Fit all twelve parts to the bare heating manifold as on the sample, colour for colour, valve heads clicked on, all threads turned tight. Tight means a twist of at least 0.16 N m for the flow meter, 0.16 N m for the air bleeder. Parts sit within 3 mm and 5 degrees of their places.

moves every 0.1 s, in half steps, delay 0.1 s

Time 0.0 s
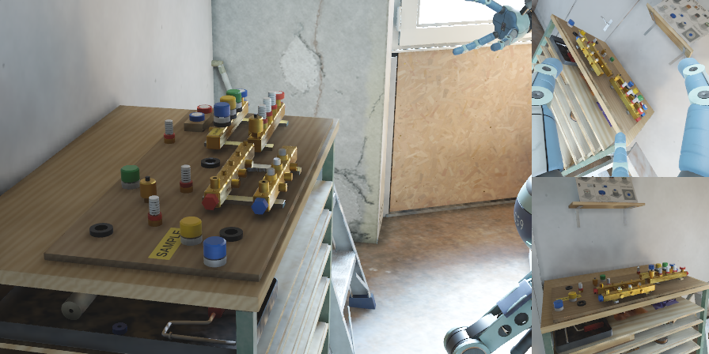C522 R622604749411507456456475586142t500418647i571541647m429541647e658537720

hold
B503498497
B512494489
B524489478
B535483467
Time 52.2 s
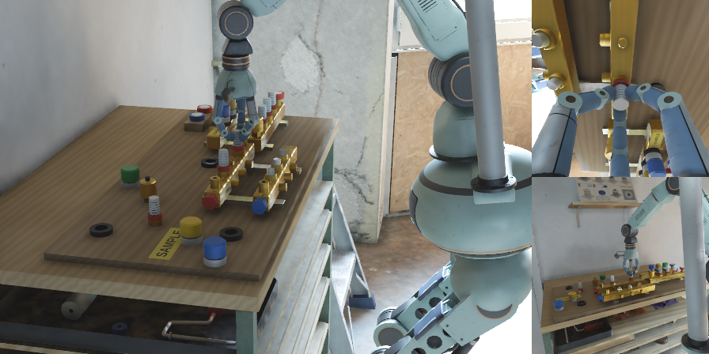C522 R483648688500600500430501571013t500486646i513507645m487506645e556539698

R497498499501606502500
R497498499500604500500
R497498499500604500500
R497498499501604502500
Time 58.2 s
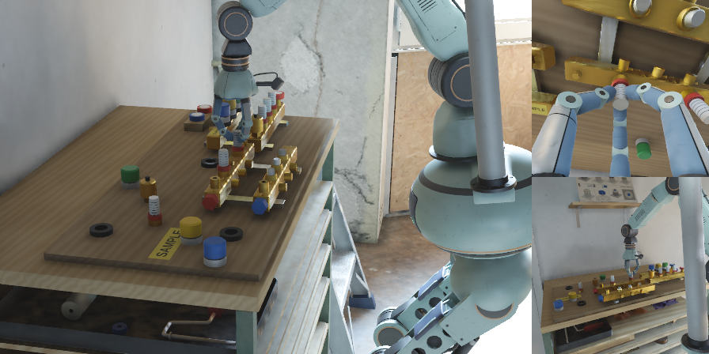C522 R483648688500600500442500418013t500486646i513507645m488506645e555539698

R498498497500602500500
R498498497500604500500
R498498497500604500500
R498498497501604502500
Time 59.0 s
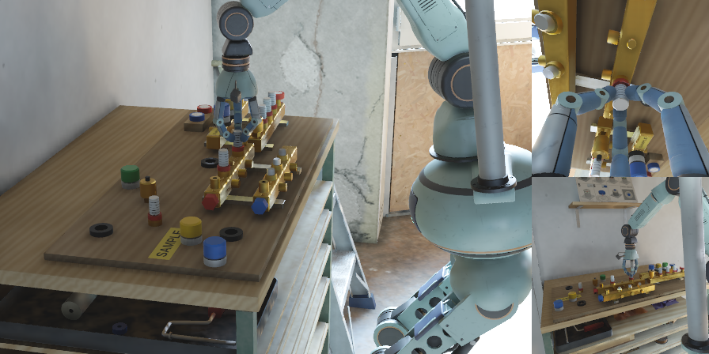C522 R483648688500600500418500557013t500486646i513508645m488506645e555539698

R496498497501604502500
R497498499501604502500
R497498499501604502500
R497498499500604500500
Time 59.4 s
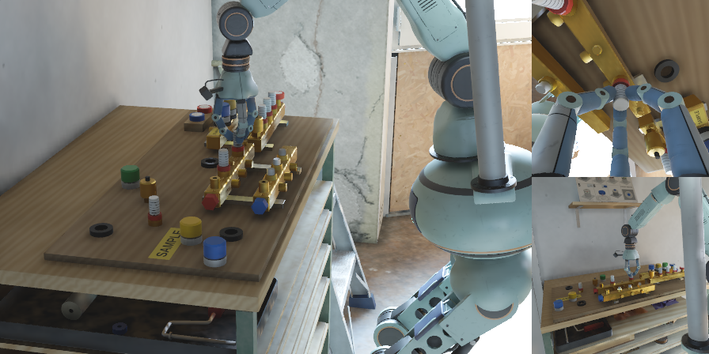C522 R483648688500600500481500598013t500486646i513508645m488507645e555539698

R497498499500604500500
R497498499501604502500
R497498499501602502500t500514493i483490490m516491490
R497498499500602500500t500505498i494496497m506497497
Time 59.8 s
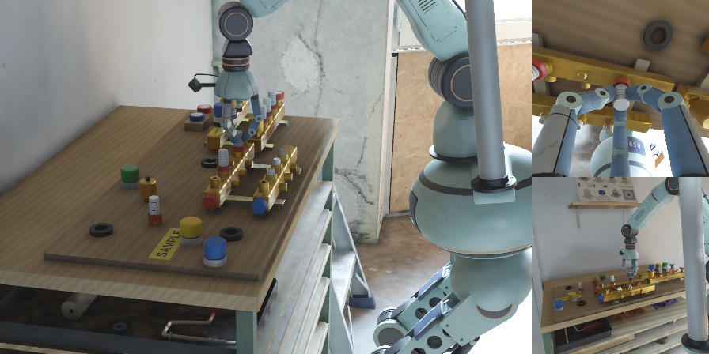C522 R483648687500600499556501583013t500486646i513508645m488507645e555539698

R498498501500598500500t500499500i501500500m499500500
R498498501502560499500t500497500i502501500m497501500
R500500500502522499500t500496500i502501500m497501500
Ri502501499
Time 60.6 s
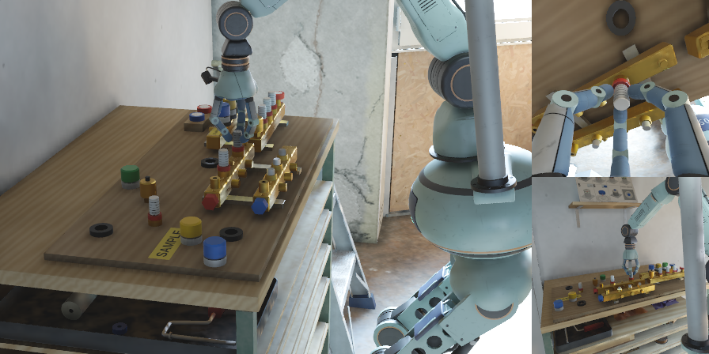C522 R483648687500600500594500533022t500481646i517510645m484509646e555539697

R500500500500392500500m498501501
R500500500498390501500t500499501i501500501
R501500502497388499500
R501500502499388498500
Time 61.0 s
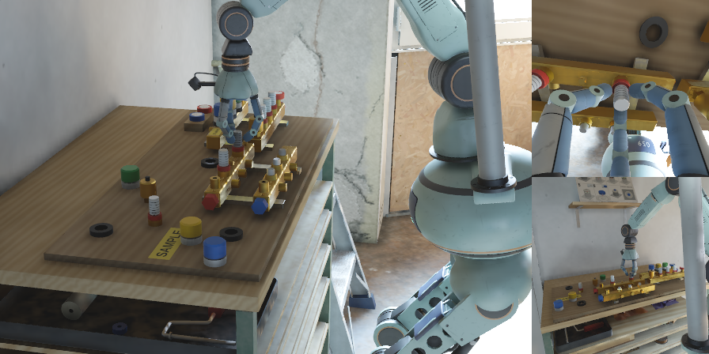C522 R483648687500600500548500587026t500479646i518511646m482510646e555539698

R500500500500390500500
R502500499500390500500
R500500500500388500500
R500500500500388500500
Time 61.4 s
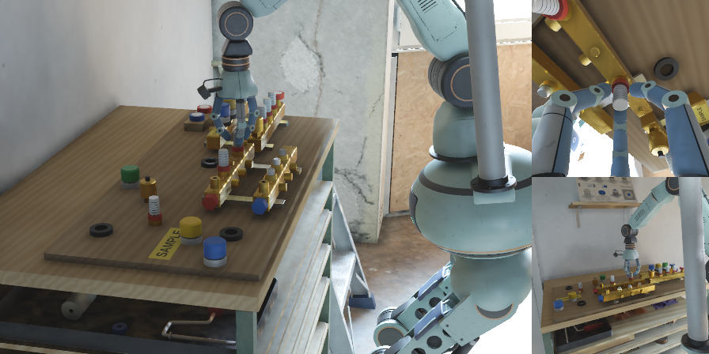C522 R483648687500600500467500595027t500479647i519511647m482511647e555539698

R500500500500390500500
R500500500499390498500
R500500500499388498500
R500500500500390500500
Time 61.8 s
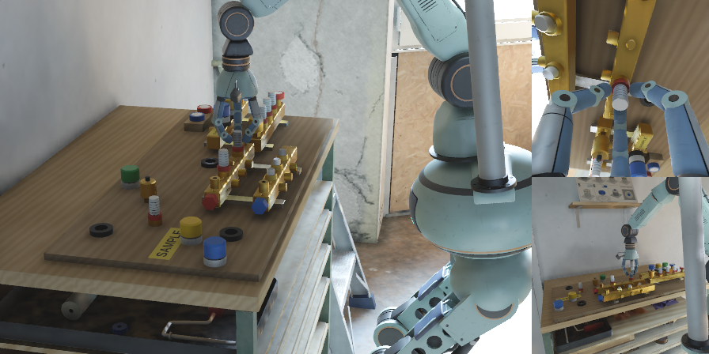C522 R483648687500600500408500539027t500479647i519511647m482511647e555539698

R500500500498388501500
R500500500499390498500
R500500500500390500500
R499500498500390500500
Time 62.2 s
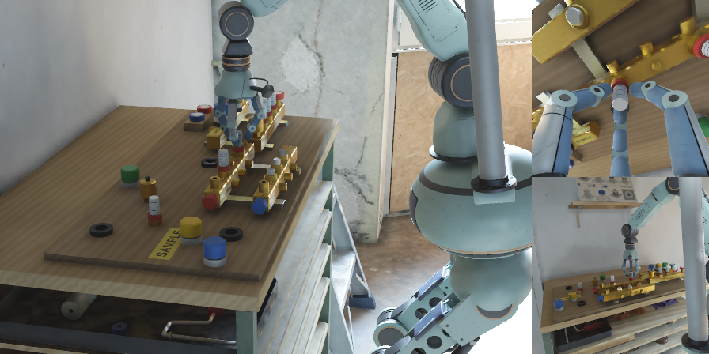C522 R483648688500600500409500458026t500479647i519511647m482511647e555539698

R500500500500388500500
R500500500500388500500
R500500500500390500500
R500500500500390500500
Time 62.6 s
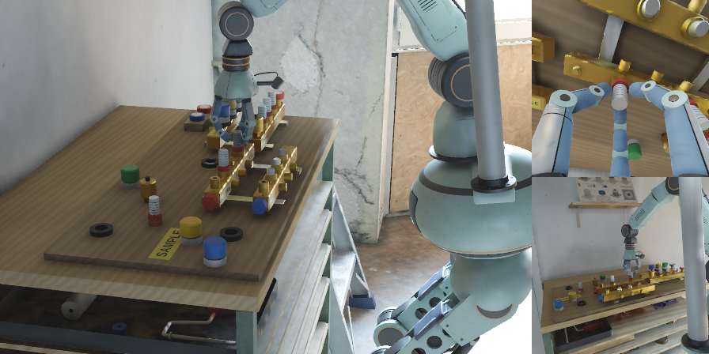C522 R483648687500600500470500405026t500479647i519511647m482511647e556539698

R500500500499388498500
R500500500499388498500
R500500500500390500500
R500500500500390500500t500506500i495497500m504498500
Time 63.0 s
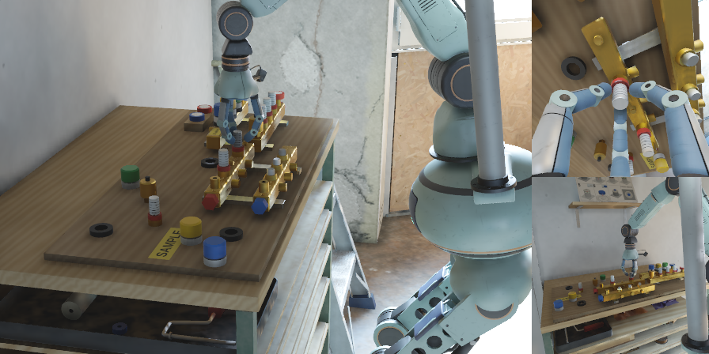C522 R483648687500600499550499414026t500479647i519511647m482511647e555539698

R500500500500390500500
R500500500498396501500t500506500i495497500m504498500
R500500500498436501500t500502499i498499499m501499499
R500500500500478500500t500508496i489494494m509495495
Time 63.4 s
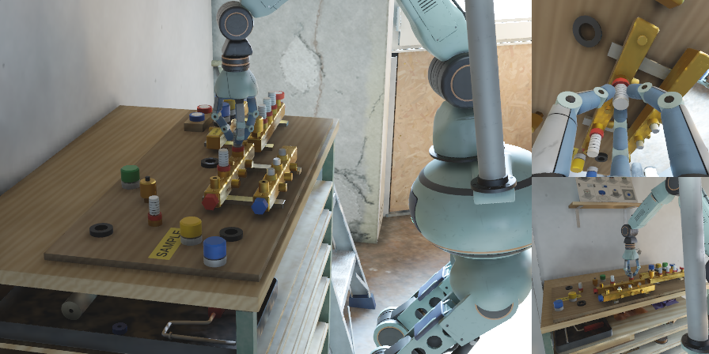C522 R483648687500600500597500477018t500484647i515509647m485509647e555539698

Rt500515492i482489488m517490490
R499498498500500500500t500513493i484489490m515491491
R500498500500506500500t500513493i484489490m515492491
R500498500500542500500
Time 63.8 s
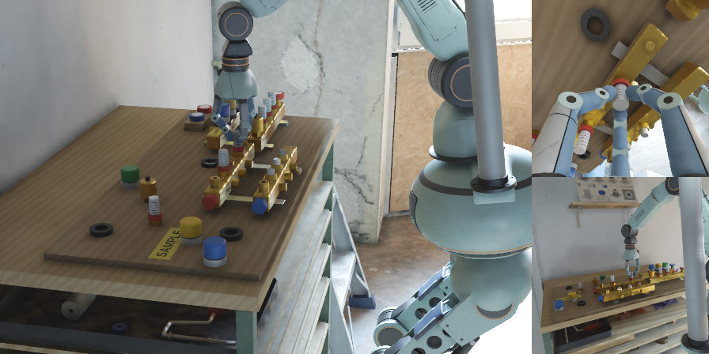C522 R483648688500600500599500487013t500486646i513508646m487507645e555539698

R500498500500580500500
R500498500500596500500m514491492
R500498500500600500500t500514493i482489489m515490491
R500498500500600500500t500516491i479488486m517489489
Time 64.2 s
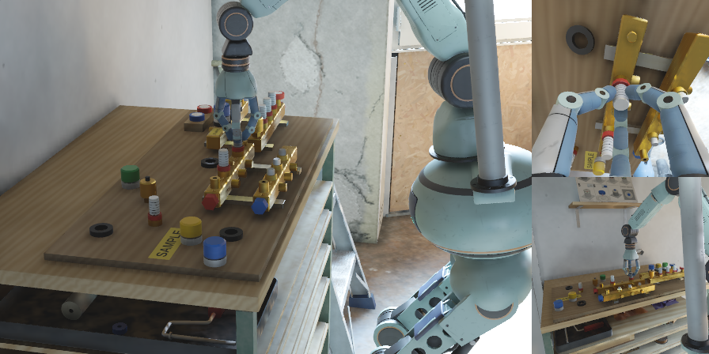C522 R483648688500600499581500442013t500486646i513507646m488508645e555539698

R502498499502600499500t500518490i477487484m519488487
R502498499502600499500t500519489i476486483m520487486
R500498500500602500500
R502498499500600500500
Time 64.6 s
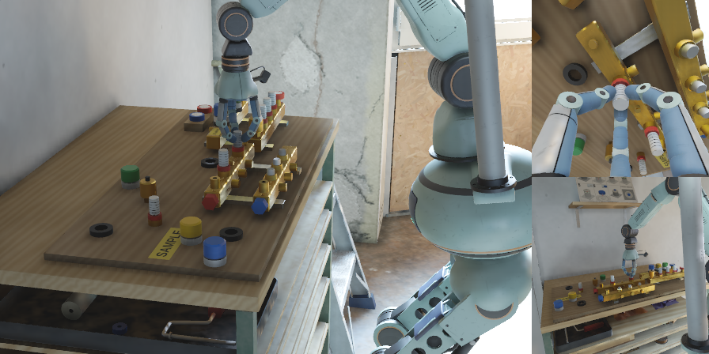C522 R483648688500600500520500402013t500486646i513507646m488507645e555539698

R501498497500598500500
R501498497500600500500
R499498498500600500500
R499498498500602500500
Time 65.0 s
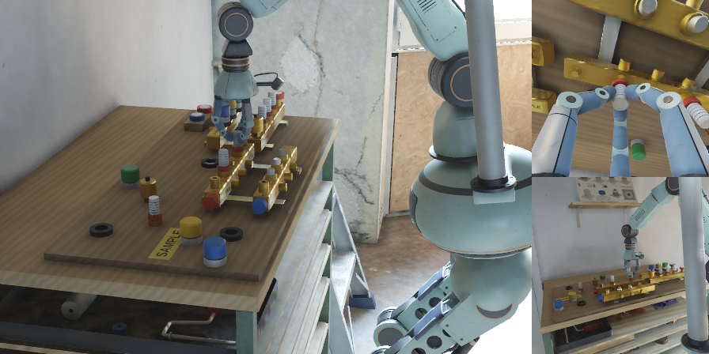C522 R483648688500600499448499415013t500486646i513507646m488507645e555539698

R501498497500600500500
R499498498500600500500
R499498498500600500500
R499498498501600502500
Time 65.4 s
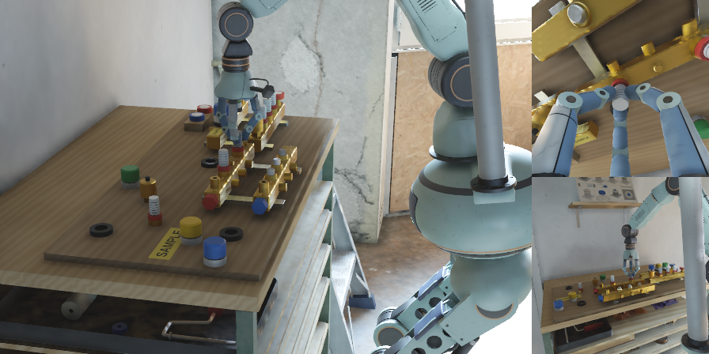C522 R483648688500600499403500474013t500486646i513507646m488507645e555539698

R499498498501598502500
R499498498500582500500
R499498498500564500500
R499498498500556500500
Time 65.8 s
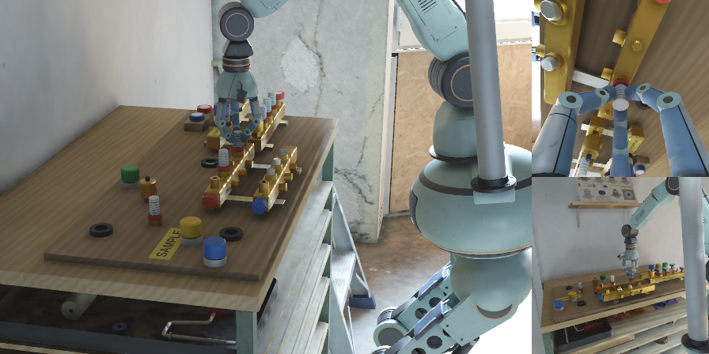C522 R483648688500600499412500547013t500486646i513507646m488507645e555539698

R499498498500556500500
R499498498500556500500i476487484m519485486
R496498497500556500500
R496498497501556502500i475490484m516483487
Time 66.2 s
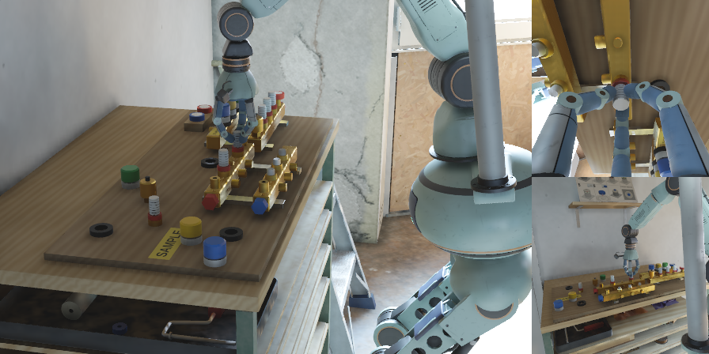C522 R483648688500600499435501576013t500486646i515505646m490509645e555539698

R496498497501556502500
R496498497500556500500i473492484m514482487
R496498497500554500500
R496498497501540502500t501519489i471494483m512479487
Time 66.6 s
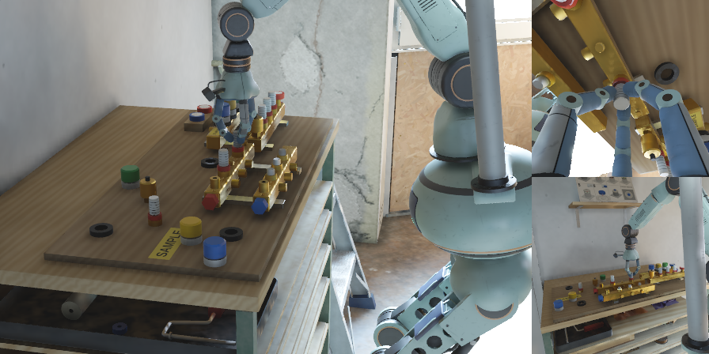C522 R484648688500600500471501596013t500486646i516503646m492510644e555539698

R497498499501526502500
R497498499500522500500t501519490i471496484m511476487
R496498500500520500500t501518490i470497484
R500500500500496500500t501518490i470498484m510475487
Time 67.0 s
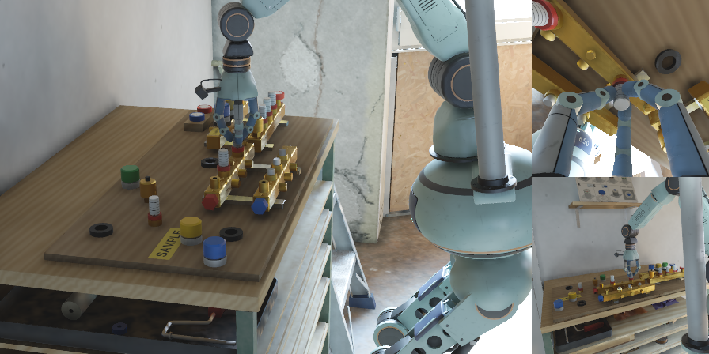C522 R483648687500600500494500600013t500487646i516502646m492512644e555539698

Rt501518489i470499483m510474486
Rt501518489i470499483m510473486
Rt501519489i470500483m510473486
Rt502519490m509472486
Rt501514492i476497487m510480489
R500500500500500500500t500505498i492499497m504494497
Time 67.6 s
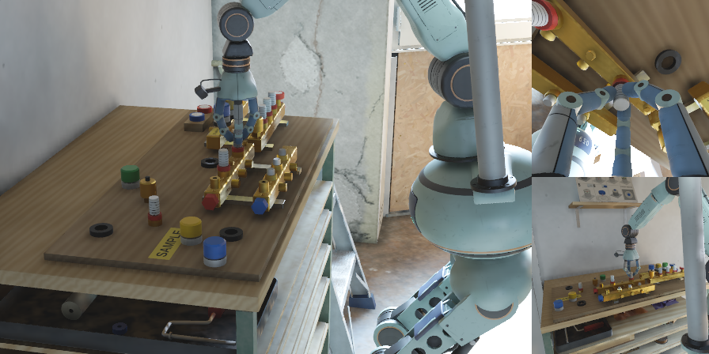C522 R483648688500600500491500600013t500486646i515502646m491511645e555539698

Rt500499500i501501500m499500500
R500500500500498500500t500497500i502502500m497501500
R500498500t500495500i503503500m495501500
R500482500500498500500
R498462501t500495500i504503500m495502500
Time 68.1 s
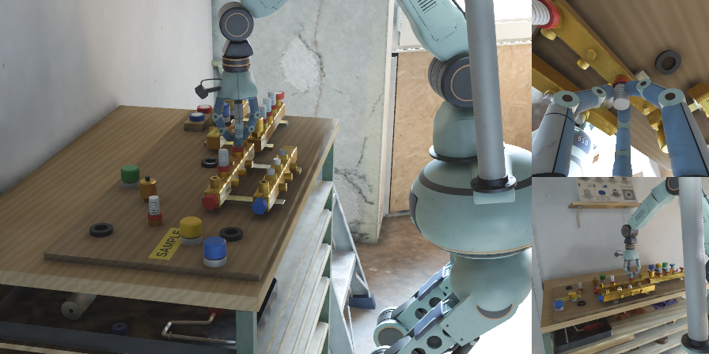C522 R483648688500600500490500600021t500482646i518504646m488513645e555539698

R492438507500498500500t500485500i512510500m485506501
R482432517500496500500t500485501i511511501m485505502
R462474535500496500500t500489500i508509500m487503501
R445528549500496500500t500496500i504505500m493501501
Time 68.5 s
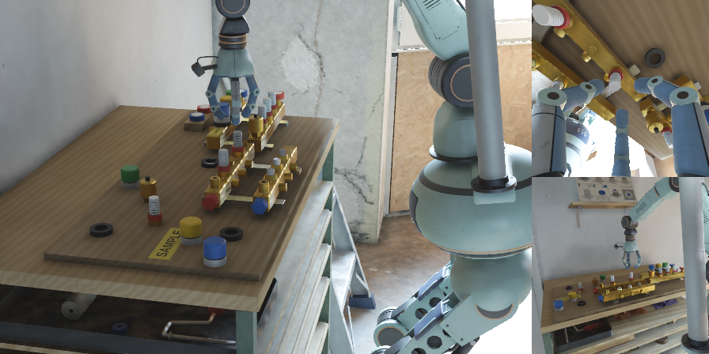C522 R480636690500600499488501599048t500467647i528514646m474517646e559537698

R440566549500494500500
R450580542500494500500
R463584532501494502500i500501500
R478578522499494503500
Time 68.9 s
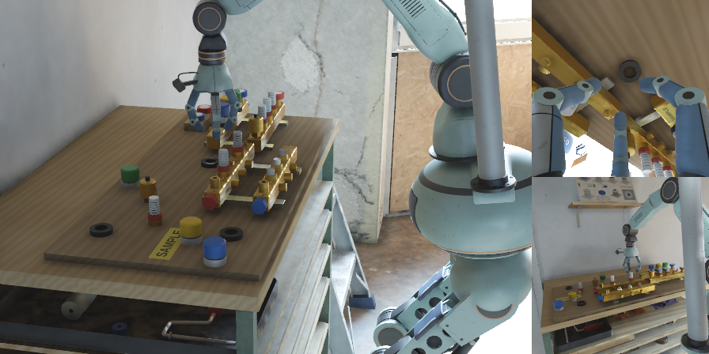C522 R469650700501600499484501599054t500465646i531517646m470518647e546545701

R489562513499494503500
R496542505500494500500
R500522500
hold
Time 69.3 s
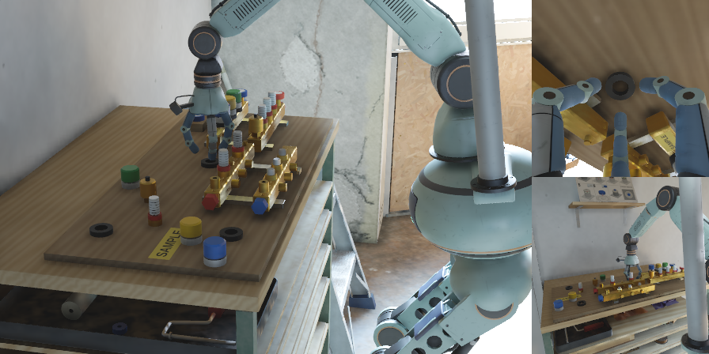C522 R466662702500600499480501598054t500465646i531517646m470518647e539552703

R500502500
hold
hold
R500504500
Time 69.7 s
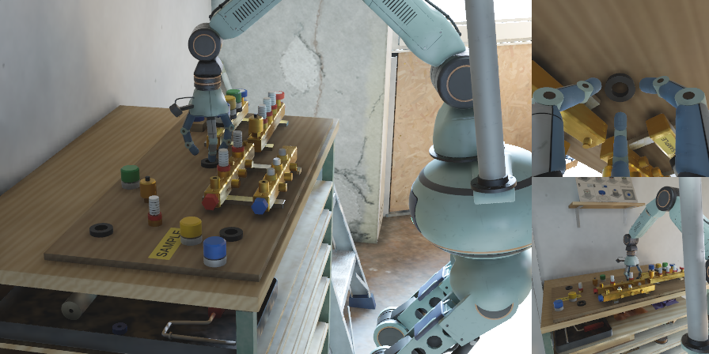C522 R466662702500600499480501598054t500465646i531517646m470518647e539552703

R502508499
R502512499498500501500
R500512500
R500512500
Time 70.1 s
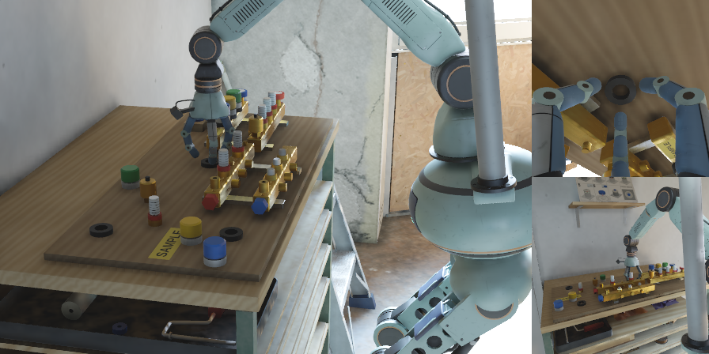C522 R467664702500600498480502598054t500465646i531517646m470518647e538553703

R500510500
R500510500
R500512500
R500512500
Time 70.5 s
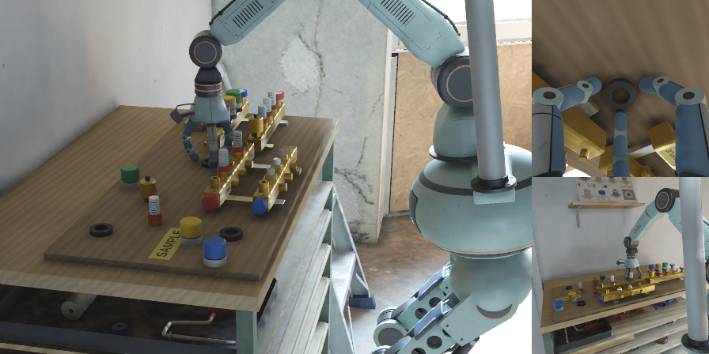C522 R466667702500600498480502598054t500465646i531517646m470518647e537554703

R500510500
R500500500
hold
Rm499500500
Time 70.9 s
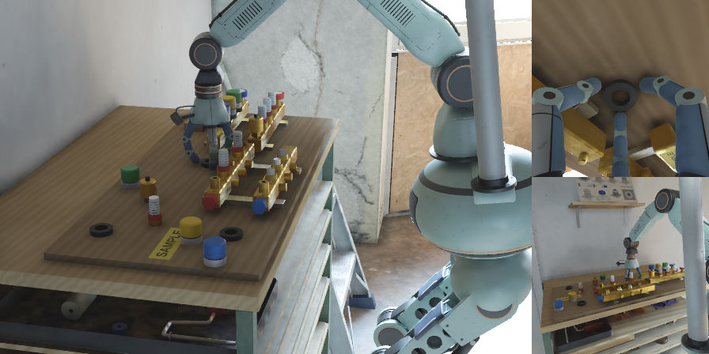C522 R466667702500600498480502598054t500465646i531517646m470518647e537554703

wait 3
Rt500507500i494497500m506496500
Rt500512500i490495500m510494500
Ri490495500m510494500
Rt500503499i496498499m504498499
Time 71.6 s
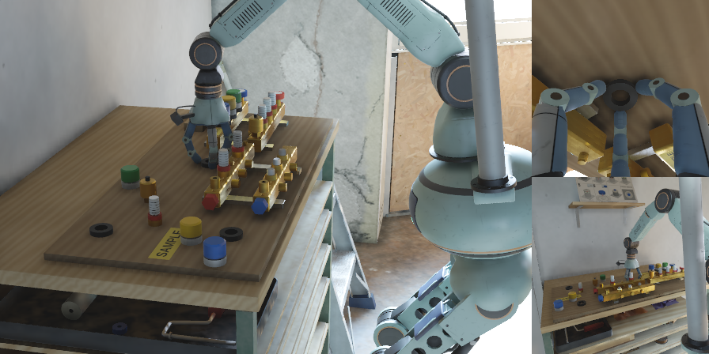C522 R466667702500600498480502598040t500473647i525514646m475514647e537554703

Rt500505498i493495497m508495497
Rt500509496i488492494m513492494
R500496500t500510496i487492494
R500478500i488493495
R502454499
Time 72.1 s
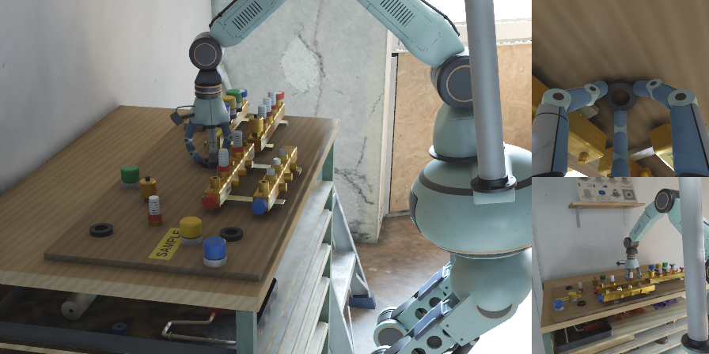C522 R466667702500600498480502598037t500474646i523513646m477513646e537554703

R506428494
R512408489
R524404477
R538410465
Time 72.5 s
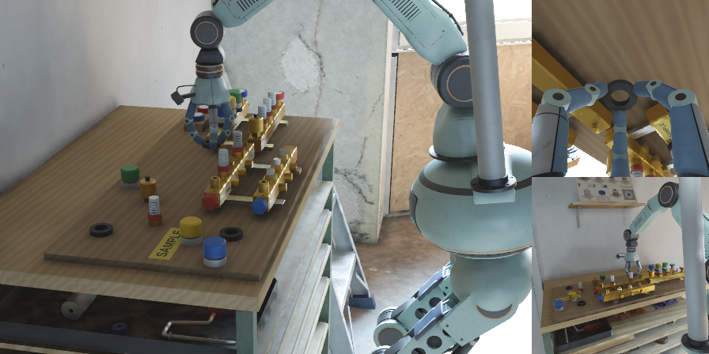C522 R468650700499600498480502598037t500474646i523513646m477513646e547545702

R556430448
R568456437
R574482431500500500500
R577502429
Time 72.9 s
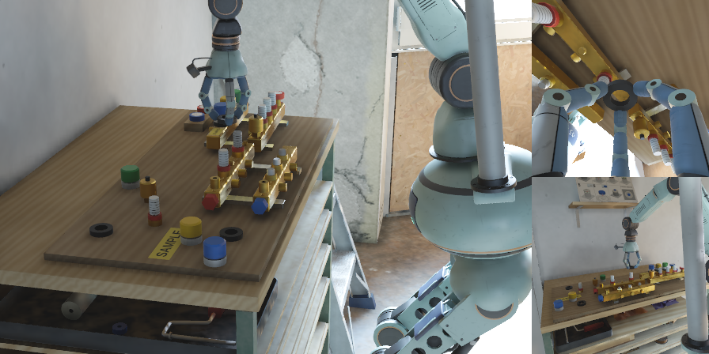C522 R479637690499600498480501598037t500474646i523513646m477513646e558537699

R578518427
R576528428
R566536438
R555542451
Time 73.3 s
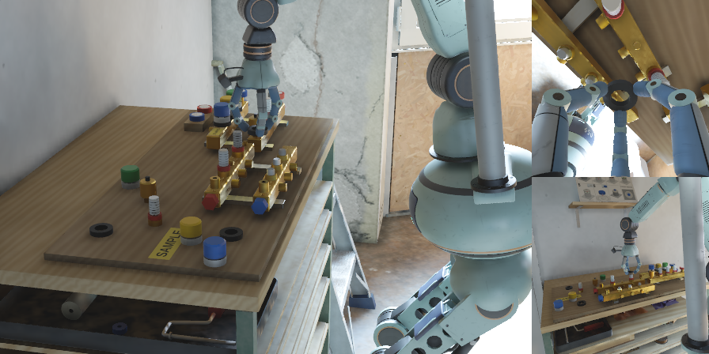C522 R498641673499600499479501598037t500474646i523513646m477513646e569532695

R534544470
R514536488
R505522497
R502506499500500500500
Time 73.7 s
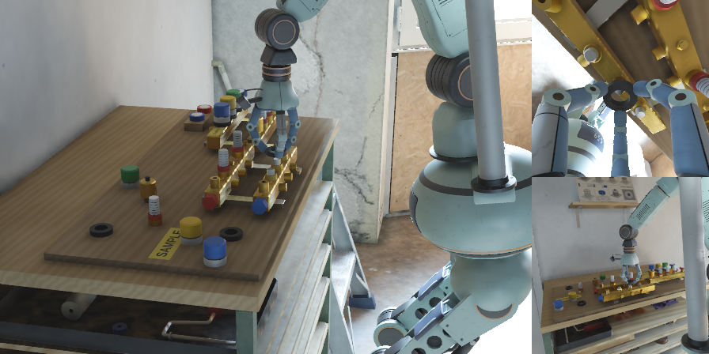C522 R504649668499600499480501598037t500474646i523513646m477513646e568533694

hold
hold
R498502501
R498506501
